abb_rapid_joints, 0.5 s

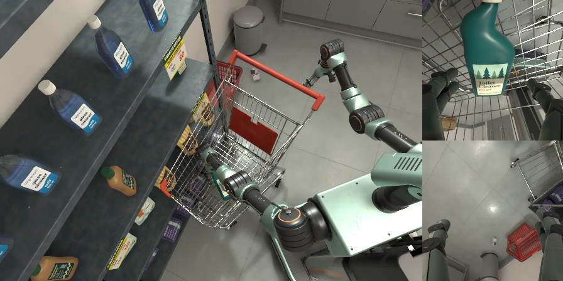R joints 55 0 57 0 -112 -90, 656 -237 860, 0 0 -100, 0 100 0, 126, tips 0 -75 146, 12 74 147, -12 74 147. L joints 43 16 22 14 -91 78, 476 375 587, -40 -13 -91, 9 -99 11, 104, tips 0 62 145, 12 -60 147, -12 -60 147. Torso joints 613. Camera 41 387 1987, 43 -2 -90, -33 -93 -13
T_ROB_R: MoveAbsJ [55.2,0.0,57.3,-0.1,-112.4,-90.0], vmax, fine, tool0;
T_ROB_R: g_MoveTo 126.1;
T_ROB_R: Set_thumb [0.0,-74.9,145.6];
T_ROB_R: Set_index [11.5,73.6,146.7];
T_ROB_R: Set_middle [-11.5,73.6,146.7];
T_ROB_L: MoveAbsJ [42.8,15.6,21.9,13.6,-90.9,77.9], vmax, fine, tool0;
T_ROB_L: g_MoveTo 104.4;
T_ROB_L: Set_thumb [0.0,61.6,145.4];
T_ROB_L: Set_index [11.5,-59.7,146.8];
T_ROB_L: Set_middle [-11.5,-60.0,146.8];
Set_torso [613.0];

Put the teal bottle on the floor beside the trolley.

T_ROB_L: MoveAbsJ [43.2,15.3,18.1,13.4,-84.6,78.2], vmax, fine, tool0;
T_ROB_L: g_MoveTo 104.9;
T_ROB_L: Set_thumb [0.0,61.2,145.3];
T_ROB_L: Set_index [11.5,-60.4,146.6];
T_ROB_L: Set_middle [-11.5,-60.5,146.7];
